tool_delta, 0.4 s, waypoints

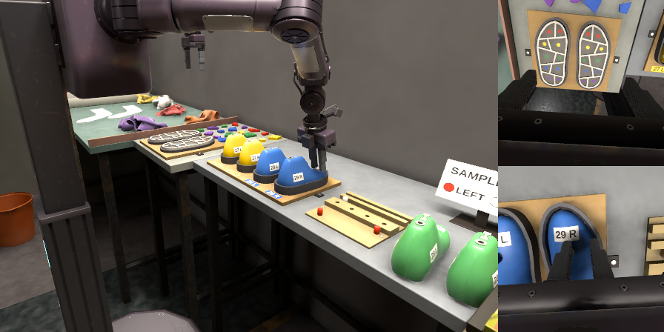R 210 360 962, 16 98 13, 60 1 -80, 22. L -221 102 1426, 0 100 0, 59 0 -81, 110. Base. Camera 430, 0 35 94, 100 0 0

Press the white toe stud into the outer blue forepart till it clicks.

R498526484499495500501 L503500500500500500500 B500500500
